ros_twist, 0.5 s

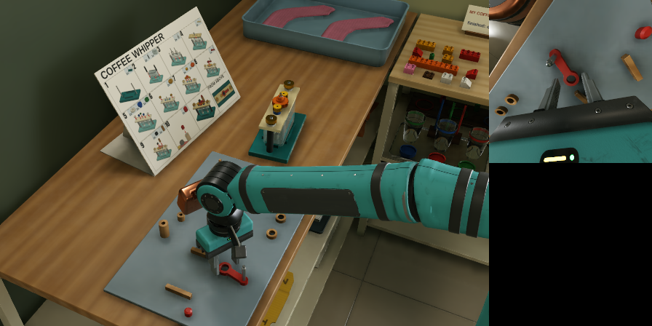R 567 -203 32, 0 0 -100, 76 65 0, 42. Camera 458 527 980, 7 -74 -67, -100 -10 1

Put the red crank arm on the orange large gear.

twist: {linear: {x: 0.000, y: 0.001, z: -0.012}, angular: {x: 0.00, y: 0.00, z: 0.00}}
gripper: {position: 0.042}
